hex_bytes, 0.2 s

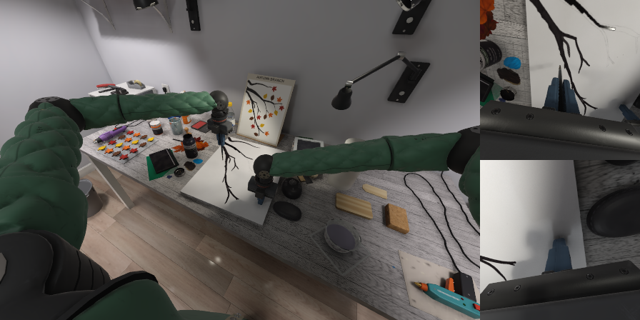R 90 616 430, 0 100 0, 91 0 -41, 0. L -93 484 681, 0 100 -1, 86 0 -52, 7. Base. Head 21 41. Camera 1406, 0 66 75, 100 0 0

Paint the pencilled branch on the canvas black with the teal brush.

802804801800800800FEE6546558237FF80C866FFF800800800800800
